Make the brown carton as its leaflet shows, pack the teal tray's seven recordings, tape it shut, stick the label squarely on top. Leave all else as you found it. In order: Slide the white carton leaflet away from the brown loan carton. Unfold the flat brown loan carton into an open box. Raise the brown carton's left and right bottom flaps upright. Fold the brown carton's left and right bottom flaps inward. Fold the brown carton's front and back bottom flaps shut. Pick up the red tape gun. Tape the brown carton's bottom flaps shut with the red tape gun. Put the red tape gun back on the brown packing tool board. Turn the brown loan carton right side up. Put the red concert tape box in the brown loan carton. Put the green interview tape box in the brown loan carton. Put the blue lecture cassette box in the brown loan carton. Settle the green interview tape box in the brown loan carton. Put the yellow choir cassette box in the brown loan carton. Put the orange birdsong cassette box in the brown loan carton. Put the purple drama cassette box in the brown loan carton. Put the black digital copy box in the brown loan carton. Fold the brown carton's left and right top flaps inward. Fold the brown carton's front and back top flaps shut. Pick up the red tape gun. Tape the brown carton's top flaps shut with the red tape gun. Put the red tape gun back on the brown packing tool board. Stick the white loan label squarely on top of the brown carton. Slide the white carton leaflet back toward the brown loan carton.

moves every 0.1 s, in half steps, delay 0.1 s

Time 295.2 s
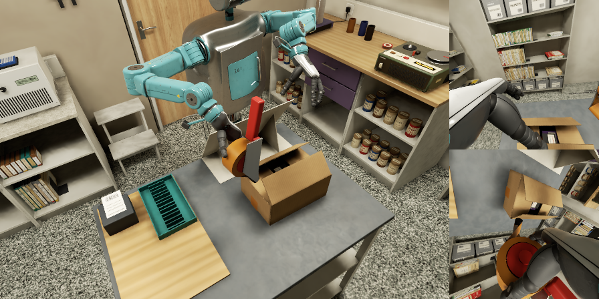C544 R501651396527528408566564539096t516489623i522609621m504608626e416623471 L555638450468586461422499562096t516512623i521396625m504394626e576612551

R490526509500504500500 L510538497
R482554516498508499500 L521578494
R479570521498508499500 L529598491500502500500
R479568521498508499500 L528596489
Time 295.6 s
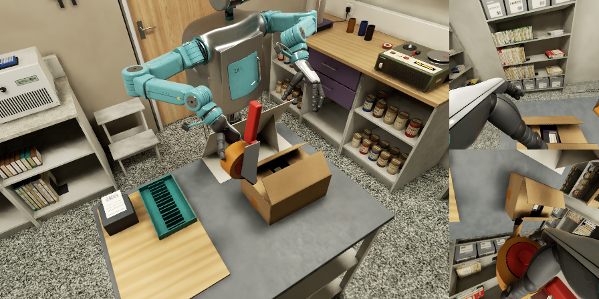C544 R499657398525528407567564537096t516489623i522609621m504608626e414626472 L557645449468586461422499562096t516512623i521396625m504394626e578616551

R477568522500508500500t499532503i498482504m500474501 L526596490e515550502
R479566521499508498500 L526596490e508548498
R479568521499508498500 L527596492500502500500e509552502
R479568521498508499500 L527596492e504552501
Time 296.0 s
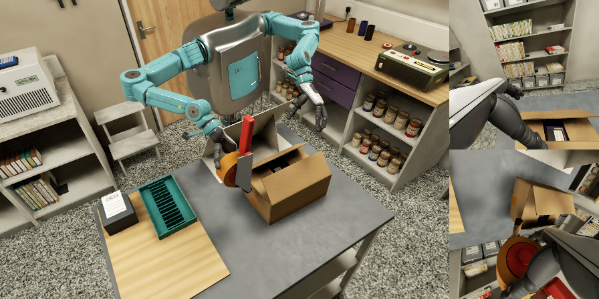C544 R494671402519527406570564532096t516489623i521609621m504608626e410631475 L562665447467586462423499563096t516512623i521396625m504394626e581627551

R484570522499508498500 L525596492
R491568519501506498500 L519594492e491566498
R501570518503504495500 L510598497
R513564515504502493500 L504596499t500493502i500503501m500503500
